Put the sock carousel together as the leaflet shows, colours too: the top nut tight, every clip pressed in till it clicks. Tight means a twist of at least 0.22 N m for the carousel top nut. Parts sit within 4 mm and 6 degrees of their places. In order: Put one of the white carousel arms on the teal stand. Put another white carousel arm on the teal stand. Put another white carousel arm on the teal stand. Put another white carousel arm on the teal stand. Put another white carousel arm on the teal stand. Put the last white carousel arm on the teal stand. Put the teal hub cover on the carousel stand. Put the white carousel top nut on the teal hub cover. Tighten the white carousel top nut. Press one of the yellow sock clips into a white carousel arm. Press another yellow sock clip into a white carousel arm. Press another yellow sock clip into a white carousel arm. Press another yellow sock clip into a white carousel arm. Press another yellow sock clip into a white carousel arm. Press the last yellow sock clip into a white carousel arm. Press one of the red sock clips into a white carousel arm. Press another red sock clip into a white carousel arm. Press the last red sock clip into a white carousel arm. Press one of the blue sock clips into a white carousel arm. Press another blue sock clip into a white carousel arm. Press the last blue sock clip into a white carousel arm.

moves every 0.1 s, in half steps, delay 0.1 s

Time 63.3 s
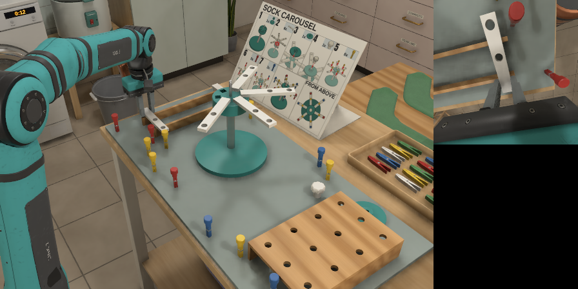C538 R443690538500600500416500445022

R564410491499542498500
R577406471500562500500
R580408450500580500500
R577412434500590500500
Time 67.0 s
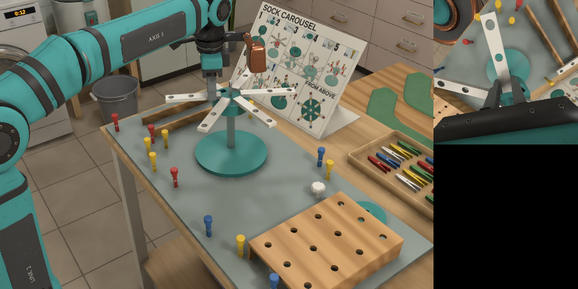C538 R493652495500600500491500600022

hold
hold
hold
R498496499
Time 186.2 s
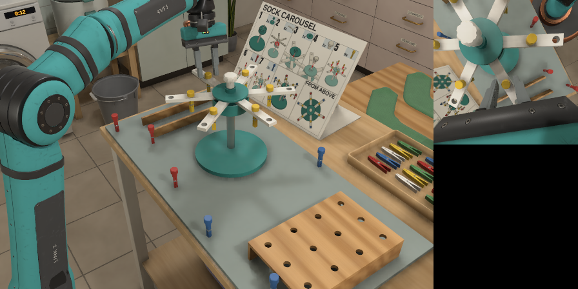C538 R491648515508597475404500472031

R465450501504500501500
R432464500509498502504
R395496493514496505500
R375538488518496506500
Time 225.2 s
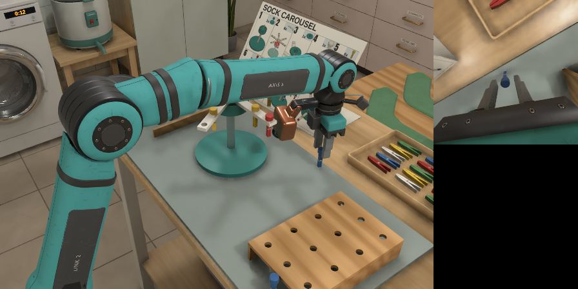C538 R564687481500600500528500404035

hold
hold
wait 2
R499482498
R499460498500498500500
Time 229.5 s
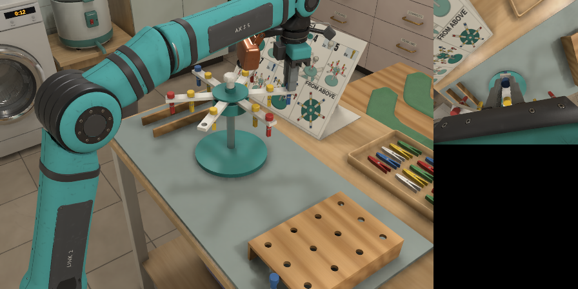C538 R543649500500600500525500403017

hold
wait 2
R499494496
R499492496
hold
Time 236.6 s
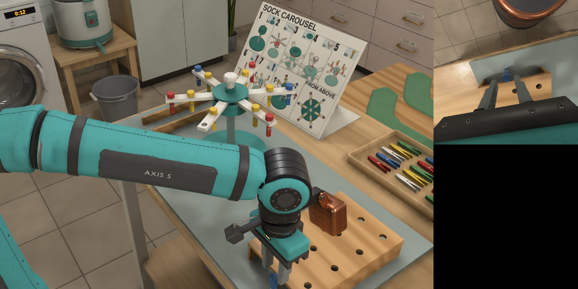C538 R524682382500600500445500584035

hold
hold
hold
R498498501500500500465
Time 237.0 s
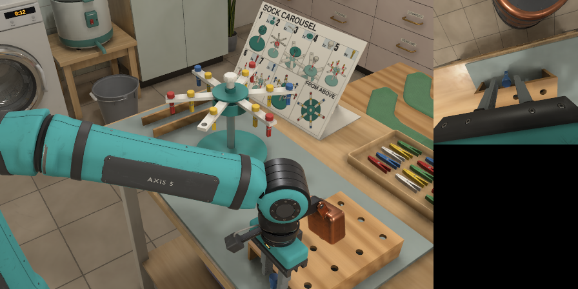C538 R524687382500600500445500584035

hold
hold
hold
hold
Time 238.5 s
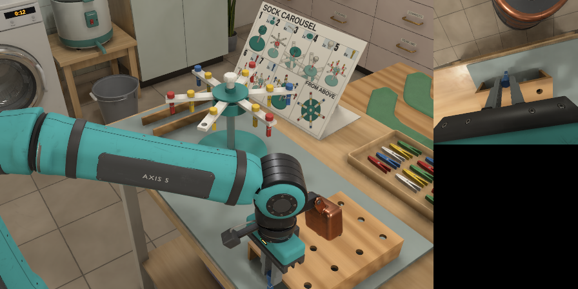C538 R521684383499600500445500584017

R393450535496500507500
R407434569
R431420599
R450408623502500499500
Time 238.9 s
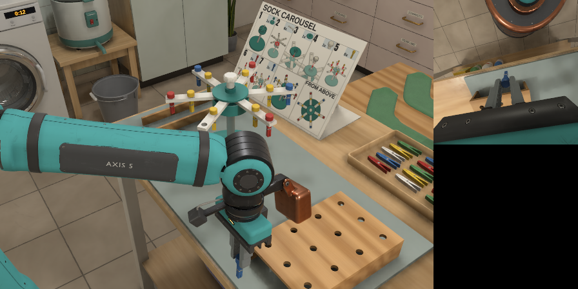C538 R506676389497600497445501584017

R462404637
R464402642
R466404644
R467404646504500499500
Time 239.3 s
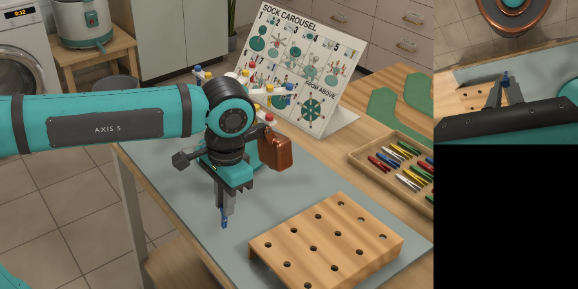C538 R500661409497600497445501584017

R469404647
R470406649504500499500
R472408650504500499500
R472412650504500499500
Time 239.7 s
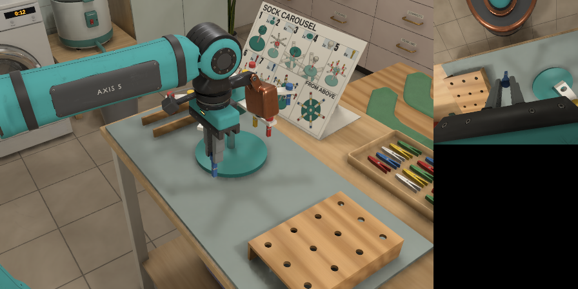C538 R495646432498600498445501584017

R472418648504500499500
R474436635504500499500
R479456613
R486486578
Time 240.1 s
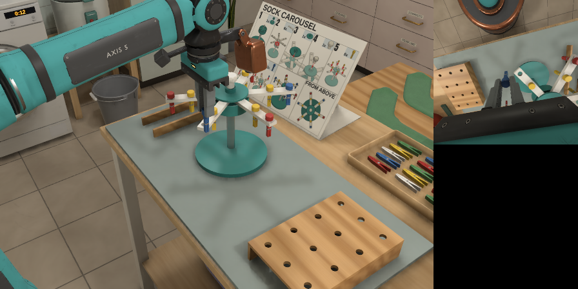C538 R491635454500600499445501584017

R492510546502500499500
R495516520
hold
hold
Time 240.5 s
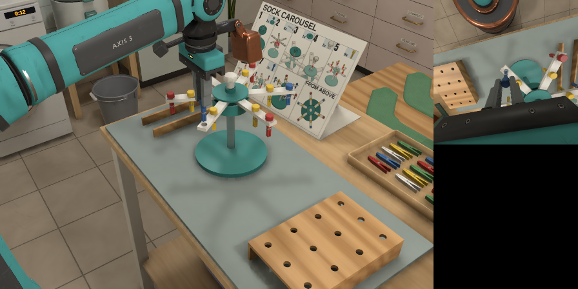C538 R490635462500600500445500584017

hold
hold
R498508499
R497520497
R497534497
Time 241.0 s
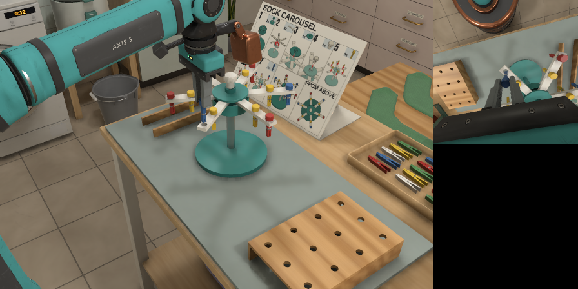C538 R489637462500600500445500584017

R498544499
R498550501
R498552501
R498544501
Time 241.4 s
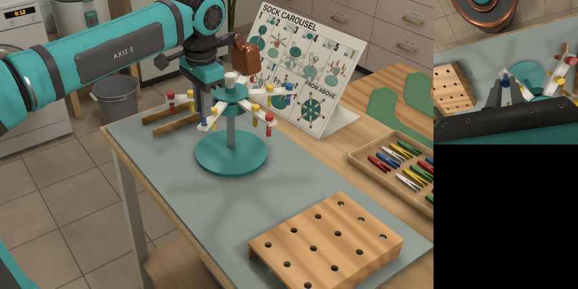C538 R489643462500600500445500584017

R498536499
R499526498
R498522499
R498516499
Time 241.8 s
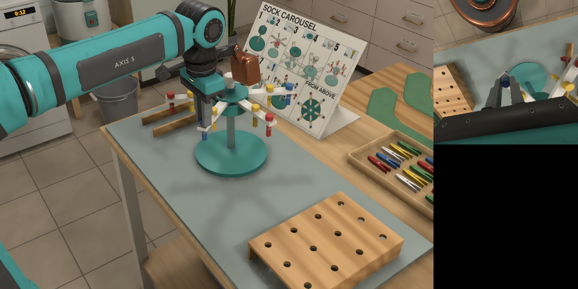C538 R489649462500600500445500584017

R498516499
R498516499
hold
R498504501
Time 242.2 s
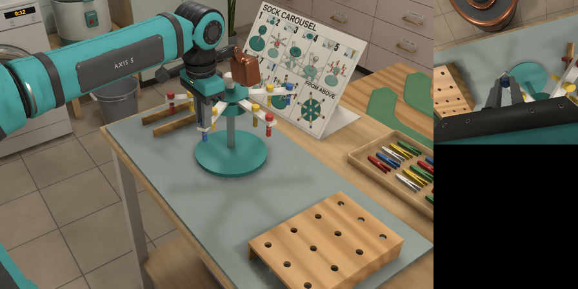C538 R489650462500600500445500584017

R498494501
R498492499
R498492499
hold
hold
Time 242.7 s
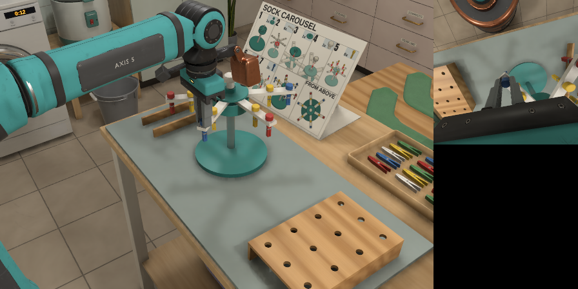C538 R489649462500600500445500584017

R498492499502500499514
hold
hold
R500498500
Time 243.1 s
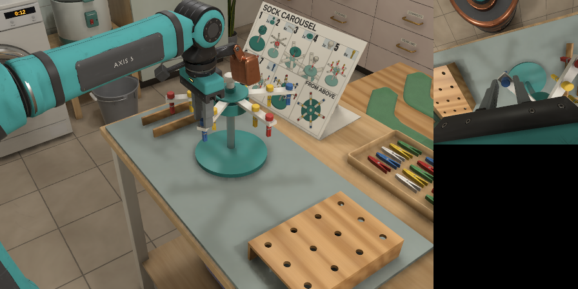C538 R489648462500600500445500584031

R500496500
R499484498
R497466495500500500539
R489436482
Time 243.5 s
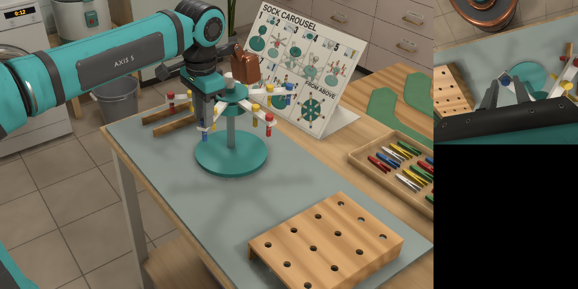C538 R489647462500600500445500584035

R478410464
R463392438
R450386414
R445390403
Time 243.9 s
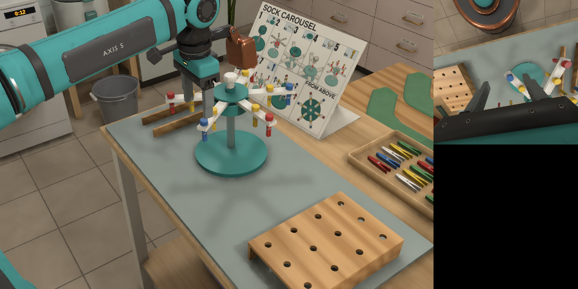C538 R486634457500600500445500584070

R446400407
R457418427
R470440448
R484464471
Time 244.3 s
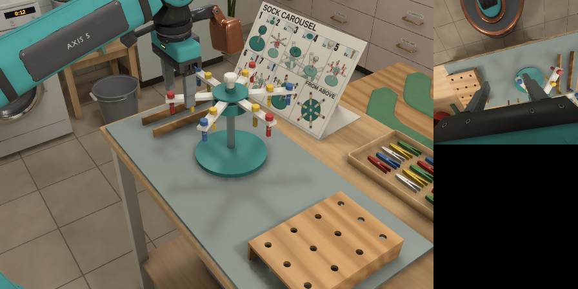C538 R478618442500600501445499584070

R492482486
hold
hold
hold
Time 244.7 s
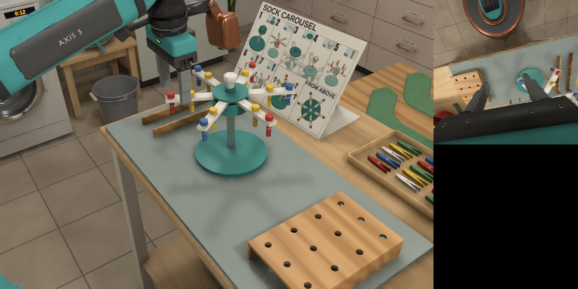C538 R477616440500600500445500584070

hold
hold
hold
hold
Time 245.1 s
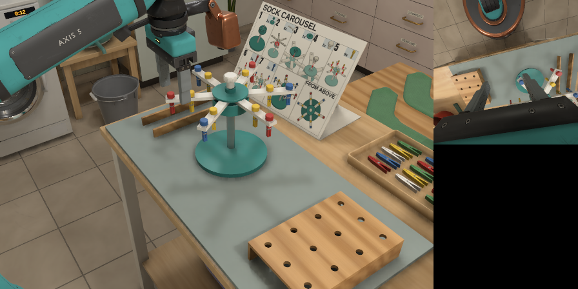C538 R477616440500600500445500584070

hold
hold
hold
hold
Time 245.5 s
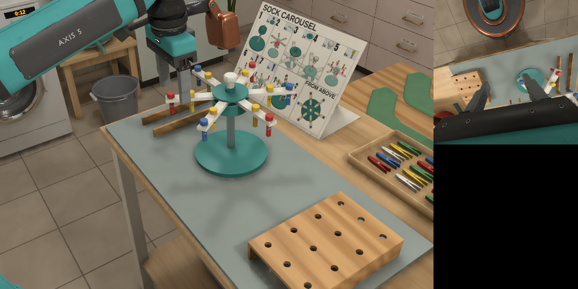C538 R477616440500600500445500584070

done
